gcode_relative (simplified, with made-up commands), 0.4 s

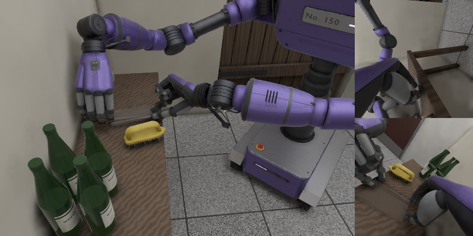R 957 -569 47, 5 -2 -100, 64 77 2, 47, tips 26 45 218, 37 119 220, 7 119 219, -22 120 213, -48 123 191. L 815 -434 30, 57 -61 -56, 72 69 -2, 2, tips 26 -61 217, 28 -103 219, 11 -76 128, -17 -70 110, -37 -69 102. Camera 1427 183 748, -58 -48 -66, -63 77 0

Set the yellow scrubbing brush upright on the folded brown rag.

T1 G91 G1 X0.0 Y0.0 Z0.0 A0.0 B0.0 C0.0 S47.6
T2 G91 G1 X1.1 Y5.9 Z19.8 A0.0 B0.0 C0.0 S11.5
T2 M100 (thumb) -0.2 3.2 -0.1
T2 M100 (index) -0.5 -2.6 -0.6
T2 M100 (middle) -0.4 -0.2 1.1
T2 M100 (ring) 0.1 -0.1 4.2
T2 M100 (little) -0.2 0.6 1.1
